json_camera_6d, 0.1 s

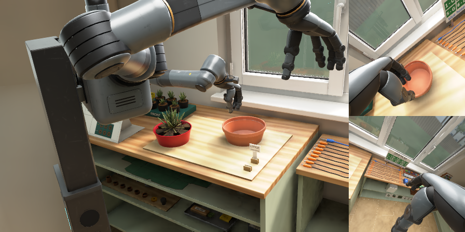R 294 -106 764, 11 92 39, 89 -26 37, 96, tips 17 -13 122, 29 106 123, 6 107 125, -18 107 121. L 235 -33 1369, 10 92 38, -61 36 -71, 26, tips 17 -25 123, 25 -68 125, 6 -68 125, -13 -40 66. Base. Camera 1520, -10 -92 -39
{"right": {"position": [0.294, -0.106, 0.764], "rotation": [-0.441, -0.306, 0.844, 0.891, -0.261, 0.371], "gripper": 0.096, "thumb": [0.017, -0.013, 0.122], "index": [0.029, 0.106, 0.123], "middle": [0.006, 0.107, 0.125], "ring": [-0.018, 0.107, 0.121]}, "left": {"position": [0.235, -0.033, 1.369], "rotation": [0.787, 0.164, -0.594, -0.608, 0.361, -0.707], "gripper": 0.026, "thumb": [0.017, -0.025, 0.123], "index": [0.025, -0.068, 0.125], "middle": [0.006, -0.068, 0.125], "ring": [-0.013, -0.040, 0.066]}, "base": [0.000, 0.000, 0.000]}

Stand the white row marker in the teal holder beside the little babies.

{"right": {"position": [0.294, -0.106, 0.764], "rotation": [-0.441, -0.307, 0.843, 0.891, -0.261, 0.371], "gripper": 0.096, "thumb": [0.017, -0.013, 0.122], "index": [0.029, 0.106, 0.124], "middle": [0.006, 0.107, 0.125], "ring": [-0.018, 0.107, 0.121]}, "left": {"position": [0.258, -0.005, 1.330], "rotation": [0.786, 0.162, -0.596, -0.609, 0.361, -0.706], "gripper": 0.026, "thumb": [0.017, -0.025, 0.123], "index": [0.025, -0.068, 0.125], "middle": [0.006, -0.068, 0.125], "ring": [-0.013, -0.040, 0.066]}, "base": [0.000, 0.000, 0.000]}
